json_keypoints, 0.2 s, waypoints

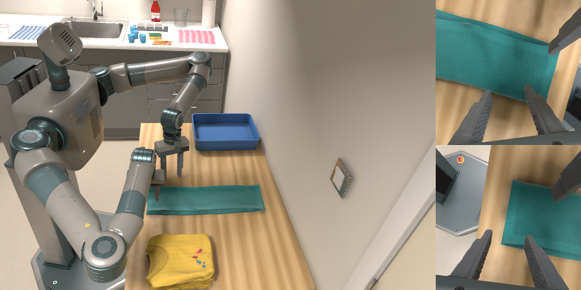R 379 -93 862, -7 25 -97, 96 28 0, 55. L 440 28 883, 3 -12 -99, -78 -62 5, 55. Base. Camera 704 -914 1798, -7 79 -61, 98 16 8
{"right": {"points": [387.7, -122.4, 978.2, 342.8, -103.3, 862.3, 415.1, -81.9, 862.3]}, "left": {"points": [436.4, 42.3, 1001.7, 410.3, 4.9, 884.5, 469.1, 51.6, 880.7]}, "base": [0.0, 0.0, 0.000]}

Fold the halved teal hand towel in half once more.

{"right": {"points": [387.7, -122.3, 978.2, 342.9, -103.2, 862.2, 415.1, -81.8, 862.3]}, "left": {"points": [411.3, 40.7, 996.8, 381.8, 5.9, 879.6, 445.9, 45.0, 876.0]}}
